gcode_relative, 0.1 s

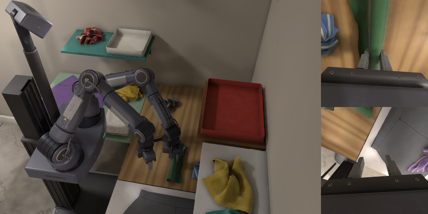R 468 -148 1011, 0 0 -100, 53 -85 0, 51. L 568 48 792, 6 0 -100, -100 6 -6, 23. Base. Camera 681 -927 2154, -13 70 -70, 99 16 -2

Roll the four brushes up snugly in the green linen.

T2 G91 G1 X-0.1 Y0.1 Z2.2 A0.0 B0.0 C0.0 S20.4
